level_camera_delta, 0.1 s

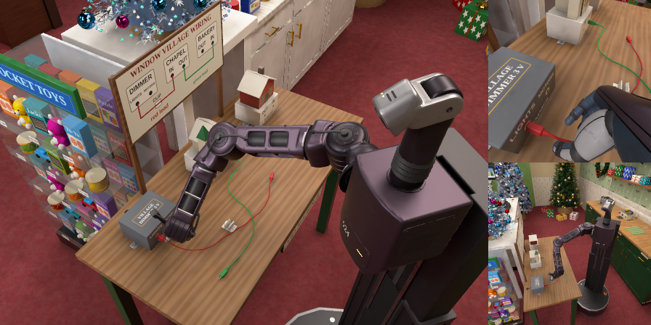R -221 1110 723, -52 85 2, 53 31 79, 14, tips 13 21 104, 13 58 105, 5 37 61, -9 33 55, -18 33 48. Base. Camera 1189, 0 73 68, 100 0 0

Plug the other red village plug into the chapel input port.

R499500500500500500499t500500500i500500500m500500501r500500500l500500500 B500500500
